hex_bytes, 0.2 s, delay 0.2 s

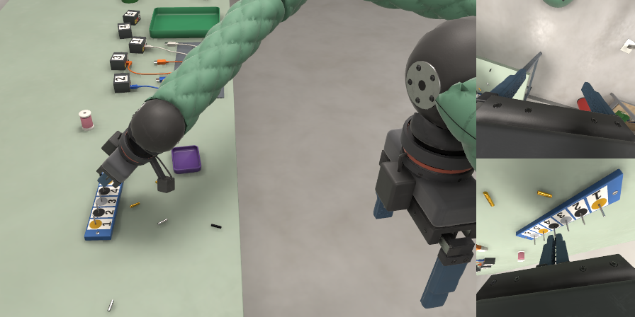R -255 633 710, -59 77 25, -38 0 -92, 4. L 178 402 339, 0 100 0, 17 0 -98, 110. Camera 686, 0 64 77, 100 0 0

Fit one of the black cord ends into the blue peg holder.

818804814800800800FFF800800800800800800000
